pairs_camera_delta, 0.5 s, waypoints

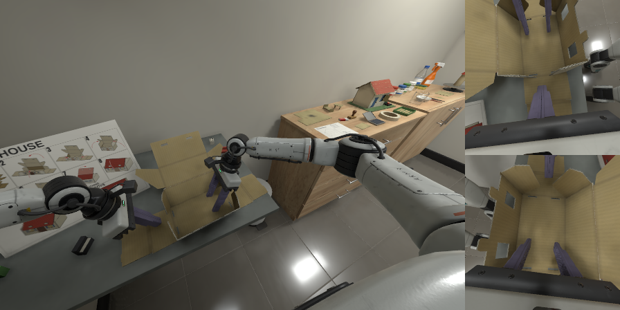R -76 178 599, -37 81 45, -42 -58 70, 60. L -253 220 512, 30 55 78, 50 60 -62, 0. Base. Camera 538, 0 -77 -64

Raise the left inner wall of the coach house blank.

R: position x=+1 y=+5 z=+4 rotation rx=+0.0 ry=+0.4 rz=+0.0 | L: position x=-42 y=+9 z=-25 rotation rx=-7.9 ry=-4.1 rz=+5.3 grip=+93 | base forward=+0 left=+0 turn_left=+0.0
